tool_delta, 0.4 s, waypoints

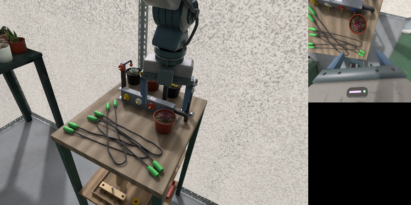R 45 295 390, 0 100 -1, 98 0 -21, 96. Camera 477, 4 61 79, 100 -6 0

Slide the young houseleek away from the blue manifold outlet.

R585498574500501500500
